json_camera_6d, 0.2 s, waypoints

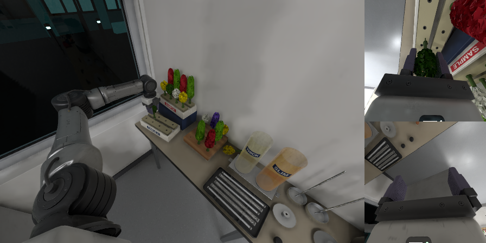R 439 286 134, 0 71 71, 41 65 -64, 94. L -177 -74 803, 1 71 70, 59 -57 57, 39. Base. Head 66 45. Camera 698, 0 -71 -71
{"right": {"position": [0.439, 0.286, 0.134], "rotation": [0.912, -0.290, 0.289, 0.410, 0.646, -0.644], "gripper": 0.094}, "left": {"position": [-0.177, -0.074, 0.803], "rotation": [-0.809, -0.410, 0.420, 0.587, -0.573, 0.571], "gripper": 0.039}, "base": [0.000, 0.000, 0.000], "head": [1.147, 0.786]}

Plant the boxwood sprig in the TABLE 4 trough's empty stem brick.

{"right": {"position": [0.439, 0.286, 0.134], "rotation": [0.912, -0.290, 0.290, 0.410, 0.646, -0.644], "gripper": 0.094}, "left": {"position": [-0.197, -0.074, 0.814], "rotation": [-0.803, -0.420, 0.422, 0.596, -0.570, 0.566], "gripper": 0.031}, "base": [0.000, 0.000, 0.000], "head": [1.147, 0.786]}
